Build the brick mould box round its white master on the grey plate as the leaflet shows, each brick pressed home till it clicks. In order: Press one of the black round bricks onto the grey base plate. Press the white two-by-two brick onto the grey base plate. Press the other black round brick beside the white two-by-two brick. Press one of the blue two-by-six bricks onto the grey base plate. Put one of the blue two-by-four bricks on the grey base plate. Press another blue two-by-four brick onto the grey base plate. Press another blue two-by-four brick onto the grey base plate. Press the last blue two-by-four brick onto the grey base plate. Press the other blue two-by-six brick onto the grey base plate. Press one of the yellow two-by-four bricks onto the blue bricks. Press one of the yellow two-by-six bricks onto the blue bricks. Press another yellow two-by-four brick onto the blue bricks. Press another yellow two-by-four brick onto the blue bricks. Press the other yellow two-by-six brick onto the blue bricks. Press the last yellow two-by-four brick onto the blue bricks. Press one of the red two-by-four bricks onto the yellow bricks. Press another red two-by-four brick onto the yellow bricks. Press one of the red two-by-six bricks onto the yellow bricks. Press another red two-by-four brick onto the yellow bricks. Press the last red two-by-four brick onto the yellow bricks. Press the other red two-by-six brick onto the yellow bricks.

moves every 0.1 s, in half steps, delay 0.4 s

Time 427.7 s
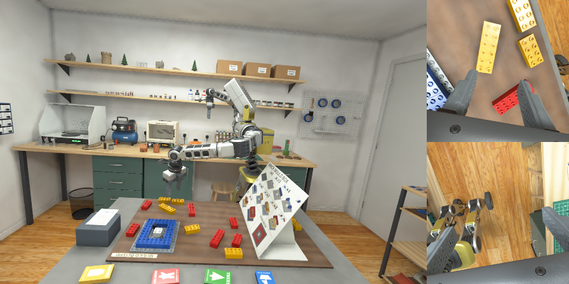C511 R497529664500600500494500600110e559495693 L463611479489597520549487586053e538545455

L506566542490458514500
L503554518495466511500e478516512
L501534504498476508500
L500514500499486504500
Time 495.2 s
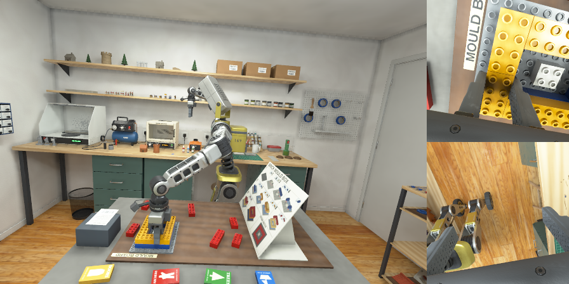C511 R458529668500600500499500600110e521495692 L462631412500600500496500600031e515545448

L500504500500502500510
L500502500500502500507
hold
hold
hold
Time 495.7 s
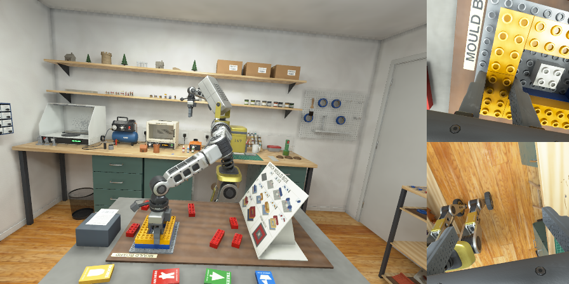C511 R457529667500600500499500600110e521495692 L462631412500600500496500600033e515544448

hold
L500480500
L498460499502500501500
L484460499510502509500
L465474500518504516540
L439480495522502517540
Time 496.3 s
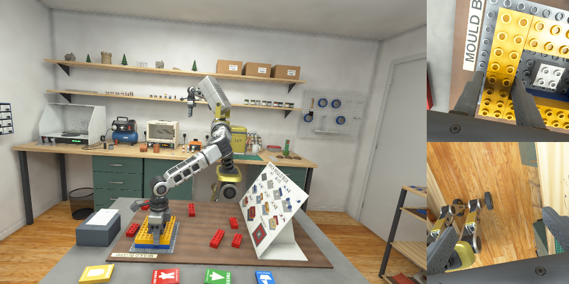C511 R457529667500600500499500600110e521495692 L462631412500600500497500600038e516543448

L421482491522502517540
L416484502515504513514
L420486522501504502500
L430496546488504490500
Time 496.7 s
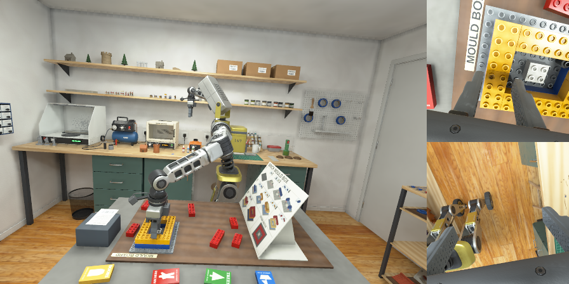C511 R457529667500600500499500600110e521495692 L456623412492599509499491600055e512546448

L444514571478506483500
L458530579477506485500
L474534567481504488500
L486530546488502490500
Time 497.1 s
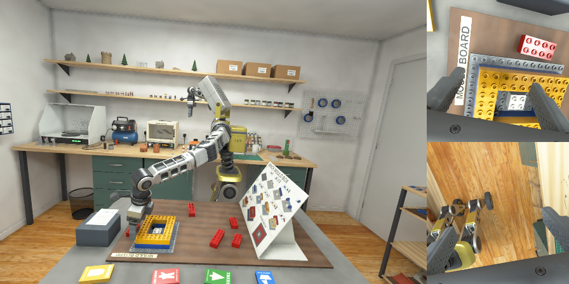C511 R457529667500600500499500600110e521495692 L438620415487598517502483599085e498551452

L493522523495500496500e489500503
L500514508498500499500
hold
hold
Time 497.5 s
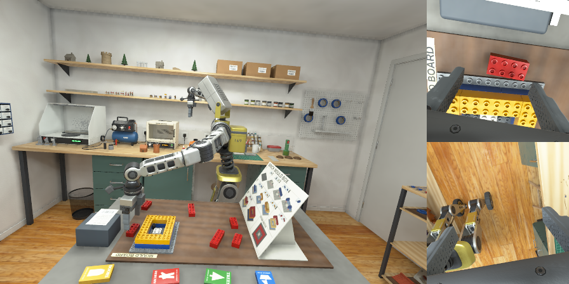C511 R457529667500600500499500600110e521495692 L430626430499600502505499600085e496552453

hold
L501516498
L501532496500498500500
L501536498
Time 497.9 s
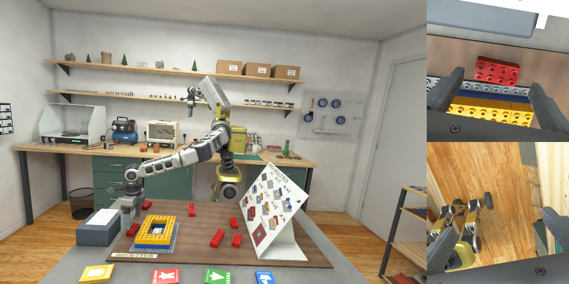C511 R457529667500600500499500600110e521495692 L430628432500600500505500600085e496552453

L500532500
L500524500
L500514500
L502506501
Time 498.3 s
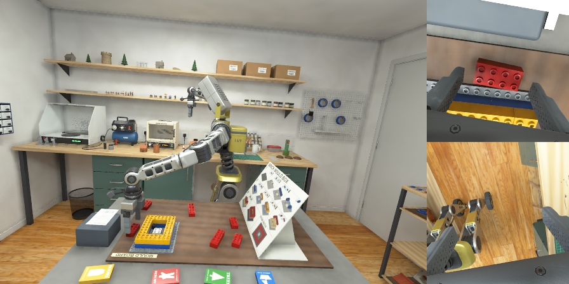C511 R457529667500600500499500600110e521495692 L430634432500600500504500600085e494554453

hold
L500500500
L498500499500500500460
L498500499500500500460
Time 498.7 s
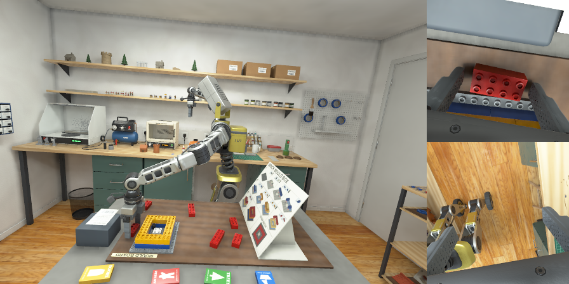C511 R457529667500600500499500600110e521495692 L430637432500600500504500600085e493555454

L500500500500500500460
L500500500500500500490
L500500500500500500490
L500500500500500500490
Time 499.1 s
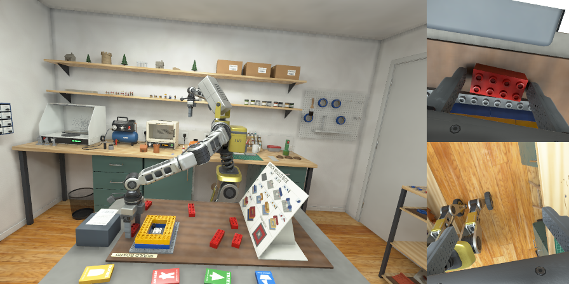C511 R457529667500600500499500600110e521495692 L430637432500600500504500600063e493556454

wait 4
L500480500
L501460498
L502440494501498498500
L501428488
L512436474499496496500
L527454464500494494500
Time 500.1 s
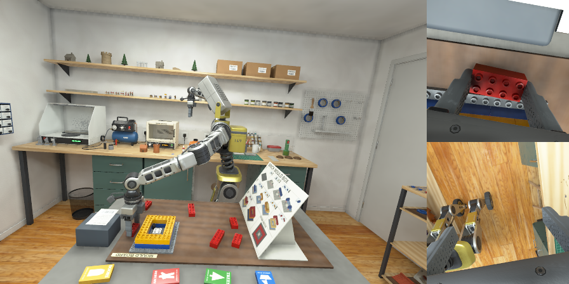C511 R457529667500600500499500600110e521495692 L430634432500600500504500600063e494554453

L548466456501492498500
L564474454499494502500
L557490456499494504500
L537506461501494504500
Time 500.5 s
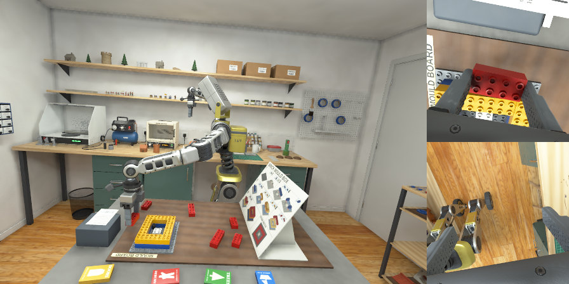C511 R457529667500600500499500600110e521495692 L432621428502600500502500600063e497549452

L516514475
L505514489
hold
L500502500
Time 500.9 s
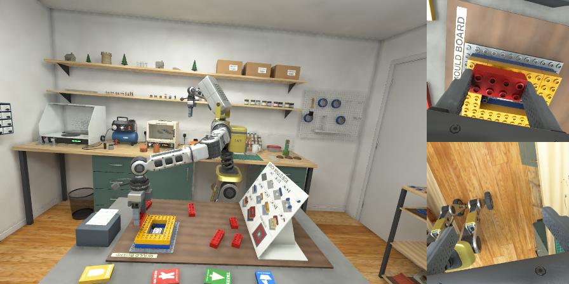C511 R457529667500600500499500600110e521495692 L444616418500600500497500600063e507546449

hold
hold
L500510500500498500500
L500520500
